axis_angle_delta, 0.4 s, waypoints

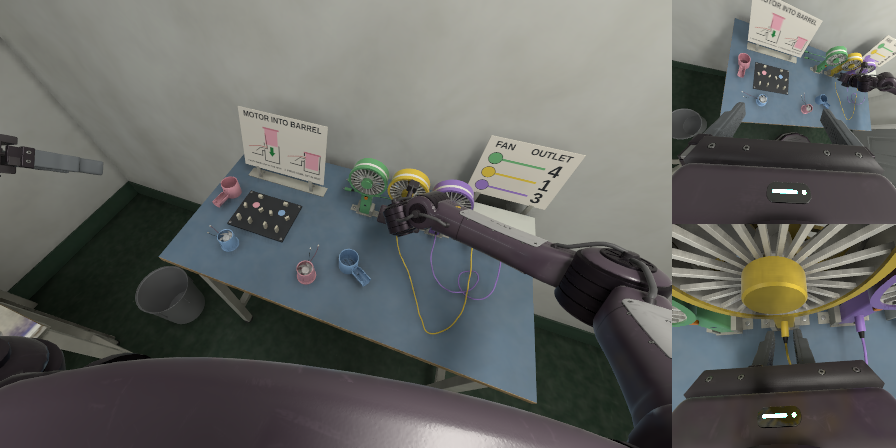R 629 -101 70, 59 -12 -80, -20 -98 0, 26. L 380 470 435, 56 -39 -73, -22 -92 32, 110. Base. Camera 126 14 741, 56 9 -82, 15 -99 0

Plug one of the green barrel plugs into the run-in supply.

right position: -7.8 5.9 4.6; rotation: 0.66 -0.55 0.51 7.6
left position: -0.1 0.0 0.1; rotation: 0.69 -0.72 0.10 0.1
base: 0.0 0.0 0.0
